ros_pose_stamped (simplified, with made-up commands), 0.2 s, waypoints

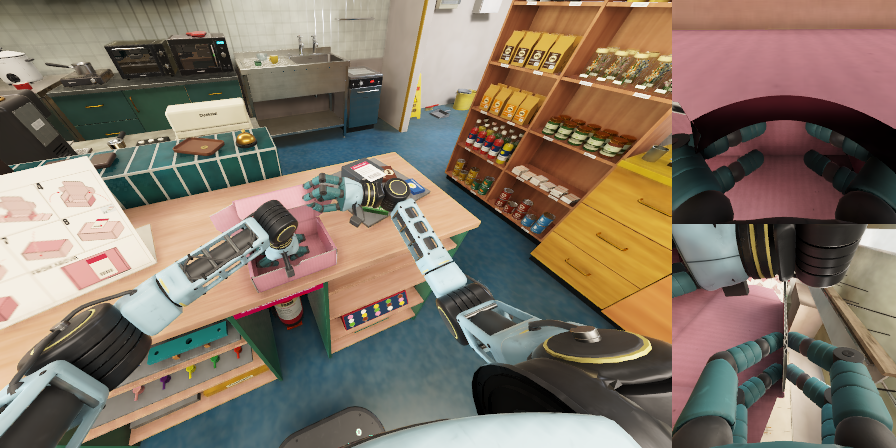R 565 -110 1051, 25 96 9, -29 -2 96, 0, tips 19 -7 127, 19 8 128, -19 7 128, -19 -8 129. L 545 -17 864, 34 3 -94, -6 100 1, 31, tips 18 25 110, 19 -22 109, -19 -27 112, -19 27 112. Base. Head -20 45. Camera 127 -28 1387, 67 -24 -71, -34 -94 0
right_pose: {position: {x: 0.5645, y: -0.1098, z: 1.0505}, orientation: {x: -0.009, y: 0.675, z: 0.713, w: 0.192}}
right_gripper: {position: 0.0000}
right_thumb: {thumb_x: 0.0185, thumb_y: -0.0067, thumb_z: 0.1274}
right_index: {index_x: 0.0186, index_y: 0.0084, index_z: 0.1282}
right_middle: {middle_x: -0.0186, middle_y: 0.0066, middle_z: 0.1278}
right_ring: {ring_x: -0.0186, ring_y: -0.0077, ring_z: 0.1289}
left_pose: {position: {x: 0.5450, y: -0.0166, z: 0.8645}, orientation: {x: -0.029, y: 0.984, z: 0.009, w: 0.174}}
left_gripper: {position: 0.0308}
left_thumb: {thumb_x: 0.0185, thumb_y: 0.0249, thumb_z: 0.1097}
left_index: {index_x: 0.0186, index_y: -0.0221, index_z: 0.1092}
left_middle: {middle_x: -0.0186, middle_y: -0.0265, middle_z: 0.1117}
left_ring: {ring_x: -0.0186, ring_y: 0.0265, ring_z: 0.1119}
base: {forward: 0.0000, left: 0.0000, turn_left: 0.000}
head: {pan: -0.343, tilt: 0.786}

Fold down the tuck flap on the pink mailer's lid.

right_pose: {position: {x: 0.5684, y: -0.1092, z: 1.0395}, orientation: {x: -0.086, y: 0.645, z: 0.711, w: 0.266}}
right_thumb: {thumb_x: 0.0185, thumb_y: -0.0056, thumb_z: 0.1274}
right_index: {index_x: 0.0186, index_y: 0.0021, index_z: 0.1254}
right_middle: {middle_x: -0.0186, middle_y: -0.0009, middle_z: 0.1248}
right_ring: {ring_x: -0.0186, ring_y: 0.0007, ring_z: 0.1249}
left_pose: {position: {x: 0.5456, y: -0.0171, z: 0.8574}, orientation: {x: -0.027, y: 0.984, z: 0.007, w: 0.173}}
left_gripper: {position: 0.0388}
left_thumb: {thumb_x: 0.0185, thumb_y: 0.0269, thumb_z: 0.1120}
left_index: {index_x: 0.0186, index_y: -0.0269, index_z: 0.1121}
left_middle: {middle_x: -0.0186, middle_y: -0.0273, middle_z: 0.1122}
left_ring: {ring_x: -0.0186, ring_y: 0.0268, ring_z: 0.1119}
base: {forward: -0.0001, left: 0.0005, turn_left: 0.000}
head: {pan: -0.332, tilt: 0.784}
